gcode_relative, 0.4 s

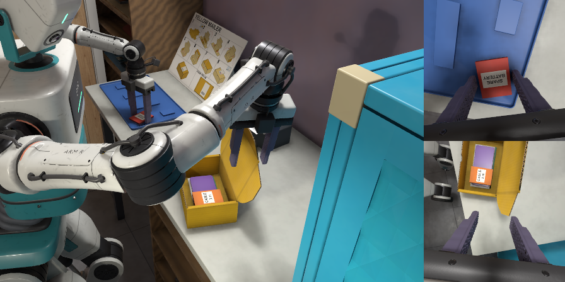R 515 -183 257, -3 21 -98, 100 0 -3, 60. L 287 445 22, 1 0 -100, 64 -77 1, 68. Base. Camera 285 -853 780, 17 81 -56, 98 -19 2

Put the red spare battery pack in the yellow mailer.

T2 G91 G1 X0.0 Y0.0 Z0.0 A0.0 B0.0 C0.2 S27.6
